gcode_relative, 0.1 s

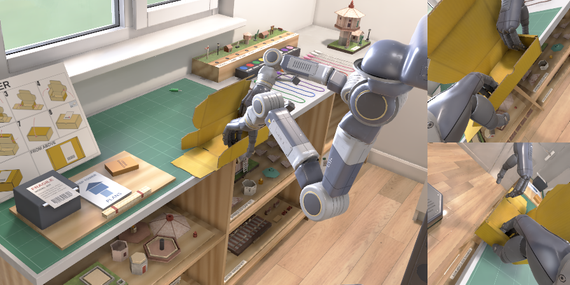R 564 -113 789, 0 1 -100, -9 100 1, 3, tips 16 42 122, 22 61 125, 4 59 125, -12 57 122, -27 57 109. L 489 71 809, 0 0 -100, -93 37 0, 48, tips 15 -16 124, 21 -80 126, 4 -78 125, -12 -79 122, -28 -81 109. Base. Camera -199 1167 1572, 51 -70 -50, -78 -62 6

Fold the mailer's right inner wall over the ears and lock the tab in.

T1 G91 G1 X0.1 Y0.0 Z0.4 A-0.1 B0.1 C0.0 S0.0
T1 M100 (thumb) -0.9 -4.4 4.0
T1 M100 (index) -0.5 3.4 1.5
T1 M100 (middle) -0.1 1.0 0.5
T2 G91 G1 X0.3 Y0.0 Z1.0 A0.0 B0.0 C0.0 S46.0
